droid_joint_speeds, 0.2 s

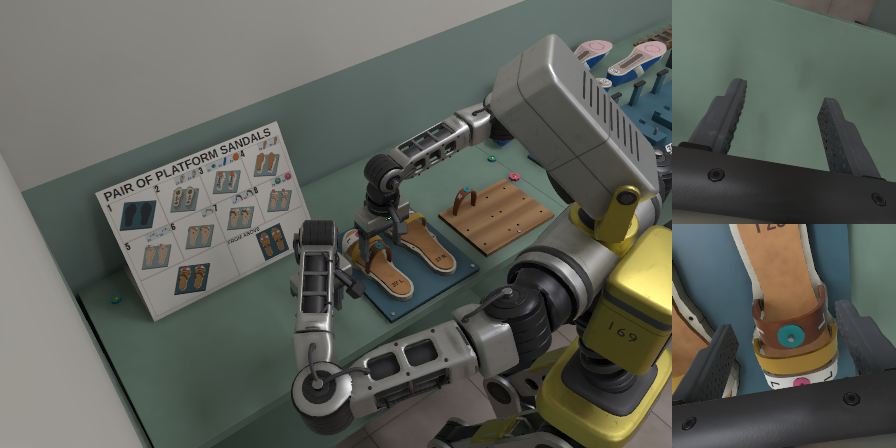R joints 92 1 -98 78 -86 82 -92, 437 63 89, 0 0 -100, 20 98 0, 76. L joints 65 62 -64 113 81 -98 38, 400 280 100, 0 0 -100, 18 98 0, 56. Torso joints 373. Base. Camera -143 780 1060, 51 -51 -70, -72 -69 -3

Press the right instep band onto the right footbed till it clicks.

[0.30, 0.53, 0.19, 0.56, 0.19, 0.25, 0.02, 0.31, 0.00, 0.00, 0.00, 0.00, 0.00, 0.00, 0.00, 0.49, 0.000, 0.000, 0.000, 0.00]
